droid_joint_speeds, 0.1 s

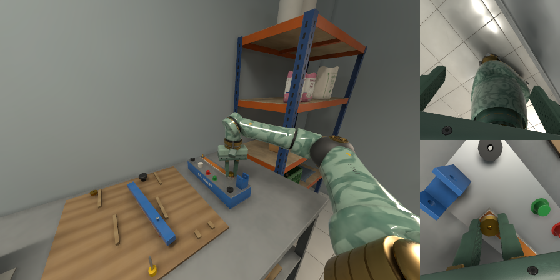R joints 131 77 -104 93 -125 119 17, 513 -492 83, 1 0 -100, 67 74 0, 22. L joints 59 97 -31 144 142 -115 118, 331 350 63, -7 -1 -100, 49 -87 -3, 110. Torso joints 149. Base. Head -46 20. Camera 224 -67 419, 65 -67 -35, -72 -70 0

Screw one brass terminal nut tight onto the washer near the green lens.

[-0.22, -0.01, 0.26, -0.05, -0.07, 0.10, 1.98, 1.00, 0.00, -0.01, 0.01, 0.00, 0.00, -0.01, 0.01, 0.00, 0.000, 0.000, 0.000, 0.00, 0.00, 0.00]
